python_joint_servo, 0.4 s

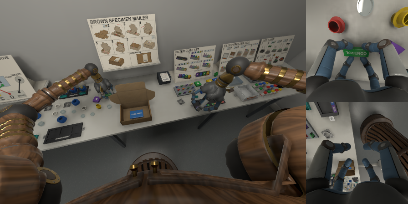R joints 92 95 -96 137 100 -75 -91, 416 -361 209, -5 23 -97, -70 69 20, 60, tips 0 -40 179, 39 0 179, 0 40 179, -40 0 179. L joints 51 71 -93 86 74 -83 4, 739 308 32, 1 -6 -100, -84 54 -4, 44, tips 0 33 177, 31 2 176, -2 -30 177, -31 -3 177. Torso joints 381. Base. Head -8 56. Camera 107 -11 764, 56 -8 -83, -14 -99 0
right.servo_j([1.597, 1.654, -1.678, 2.396, 1.750, -1.308, -1.594])
right.gripper.move(0.060)
right.move_thumb(0.000, -0.040, 0.179)
right.move_index(0.039, 0.000, 0.179)
right.move_middle(0.000, 0.040, 0.179)
right.move_ring(-0.040, 0.000, 0.179)
left.servo_j([0.885, 1.242, -1.631, 1.507, 1.287, -1.445, 0.066])
left.gripper.move(0.044)
left.move_thumb(0.000, 0.033, 0.177)
left.move_index(0.031, 0.002, 0.176)
left.move_middle(-0.002, -0.030, 0.177)
left.move_ring(-0.031, -0.003, 0.177)
torso.move(0.381)
base.move(0.000, 0.000, 0.000)
head.move(-0.138, 0.969)

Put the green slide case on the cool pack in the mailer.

right.servo_j([1.596, 1.653, -1.680, 2.395, 1.748, -1.308, -1.594])
right.move_ring(-0.039, 0.000, 0.179)
left.servo_j([0.889, 1.283, -1.605, 1.536, 1.325, -1.480, 0.080])
left.gripper.move(0.029)
left.move_thumb(0.000, 0.027, 0.174)
left.move_index(0.023, -0.002, 0.173)
left.move_middle(0.002, -0.022, 0.174)
left.move_ring(-0.023, 0.004, 0.174)
